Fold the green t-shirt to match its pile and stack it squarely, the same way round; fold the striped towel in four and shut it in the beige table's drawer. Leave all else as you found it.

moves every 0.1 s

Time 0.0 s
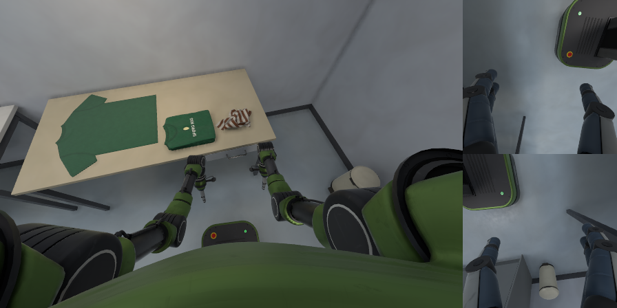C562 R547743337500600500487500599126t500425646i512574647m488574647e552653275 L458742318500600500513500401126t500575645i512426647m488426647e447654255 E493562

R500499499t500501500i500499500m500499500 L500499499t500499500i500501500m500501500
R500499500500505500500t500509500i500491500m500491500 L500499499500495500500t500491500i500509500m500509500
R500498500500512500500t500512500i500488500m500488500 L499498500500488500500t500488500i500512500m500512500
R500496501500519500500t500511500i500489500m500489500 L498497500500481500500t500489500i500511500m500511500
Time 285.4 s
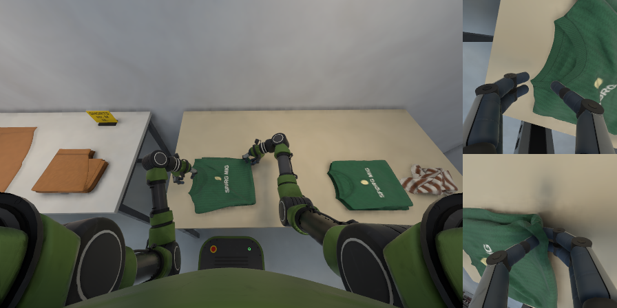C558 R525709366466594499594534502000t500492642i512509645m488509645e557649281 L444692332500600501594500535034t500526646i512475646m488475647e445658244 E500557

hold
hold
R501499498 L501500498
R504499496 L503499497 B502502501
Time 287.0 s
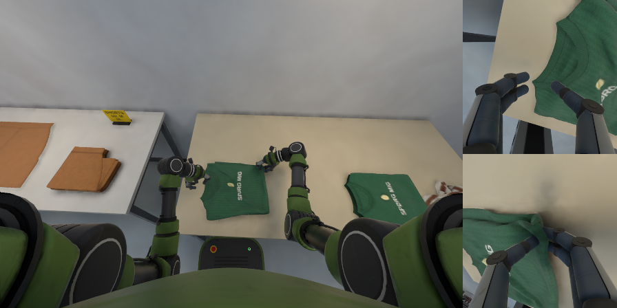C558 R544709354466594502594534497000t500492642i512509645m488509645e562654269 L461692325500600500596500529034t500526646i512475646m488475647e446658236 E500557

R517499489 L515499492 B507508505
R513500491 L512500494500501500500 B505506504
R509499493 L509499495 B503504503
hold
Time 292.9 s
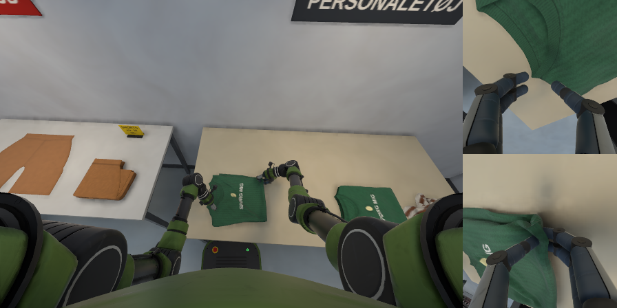C558 R549746351467594502594533496000t500492642i512509645m488509645e566649282 L468737311500600500574501433036t500527646i512474647m488474647e445658240 E500557

L502505490500523500500
L502505490499523500500
L502505490499523500500
L502505491500523500500
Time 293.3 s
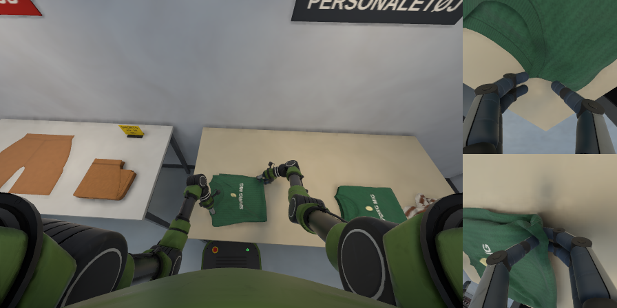C558 R549746351467594502594533496000t500492642i512509645m488509645e566649282 L469739308500600500554500416036t500527646i512474647m488474647e445658241 E500557

L502505491500521500500
L502503494500515500500
L501502496
L500500498500503500500
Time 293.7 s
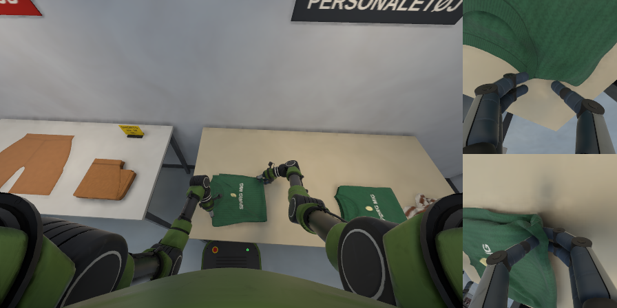C558 R549746351467594502594533496000t500492642i512509645m488509645e566649282 L469740307500600500540500408036t500527646i512474647m488474647e445658242 E500557

R499499499
hold
hold
L500504499
L501509499
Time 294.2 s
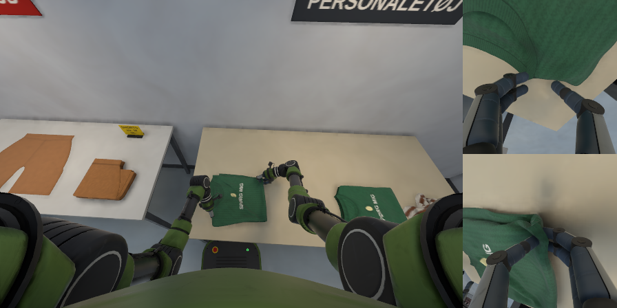C558 R549746351467594502594533496000t500492642i512509645m488509645e566649282 L469740307500600500539500408036t500527646i512474647m488474647e445658242 E500557

L501513499
L501513499
L501513499
L500512499
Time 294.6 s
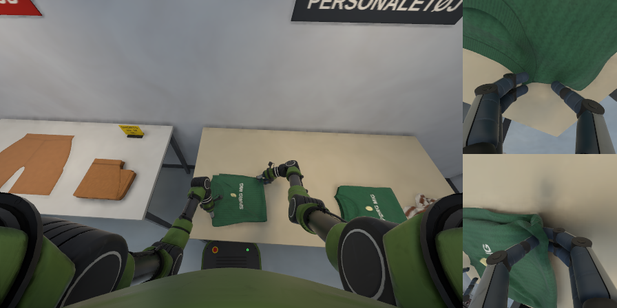C558 R549746351467594502594533496000t500492642i512509645m488509645e566649282 L470745306500600500539500408036t500527646i512474647m488474647e446658244 E500557

L500512499
L500511499
hold
hold
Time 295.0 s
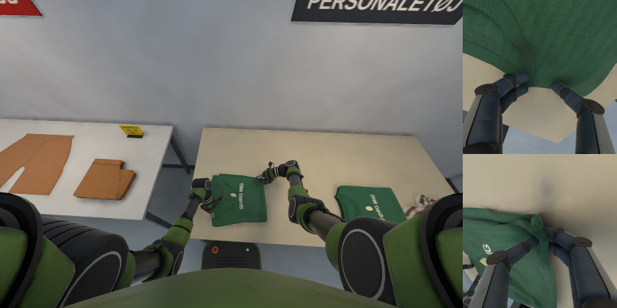C558 R549746351467594502594533496000t500492642i512509645m488509645e566649282 L470748306500600500539500408036t500527646i512474647m488474647e446658245 E500557

L499501499
L499500499
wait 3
L500501499t500501500
L500502499
hold
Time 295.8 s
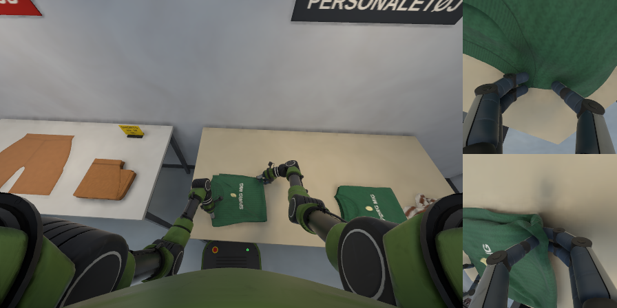C558 R549746351467594502594533496000t500492642i512509645m488509645e566649282 L470749306500600500539500408036t500527646i512474646m488474647e446658245 E500557

L500502499
Li500499500
Lt500497499i500502500m500502500
L499502500t500492498i500506499m500506499
L499501500t500487497i500509498m500510498
Lt500488497i500509498m500510498
